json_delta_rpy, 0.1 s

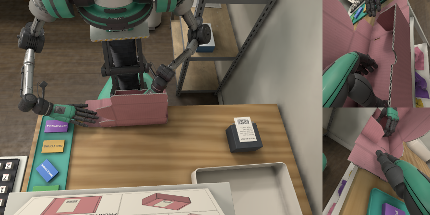R 397 -241 777, 3 20 -98, 18 96 20, 30, tips 55 104 75, 27 143 98, 5 154 101, -18 145 97, -39 121 88. L 399 88 797, 13 5 -99, -49 87 -3, 77, tips 15 5 123, 21 -88 125, 4 -86 125, -12 -86 121, -28 -88 110. Base. Camera 818 49 1696, -42 11 -90, 15 99 5

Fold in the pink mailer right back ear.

{"right": {"position": {"x": 19.8, "y": 3.3, "z": 1.0}, "rotation": {"roll": -0.2, "pitch": 0.0, "yaw": -0.9}}, "left": {"grip": 0.60, "thumb": {"thumb_x": -0.3, "thumb_y": -3.6, "thumb_z": 0.2}, "index": {"index_x": 0.3, "index_y": 1.4, "index_z": -0.2}}}
